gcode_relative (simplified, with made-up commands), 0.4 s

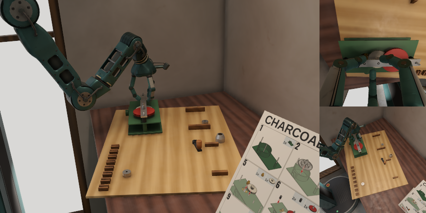R 475 142 110, 1 -2 -100, -66 -75 1, 38, tips 0 -27 153, 24 14 152, -24 14 153. Base. Camera 241 -1107 562, 21 91 -37, 97 -25 -5

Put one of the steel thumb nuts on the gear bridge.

G91 G1 X50.1 Y-30.4 Z-8.5 A1.2 B-0.5 C-0.9 S36.7
M100 (thumb) 0.0 -0.7 -0.2
M100 (index) -0.7 -0.1 -0.2
M100 (middle) -1.0 1.1 1.4
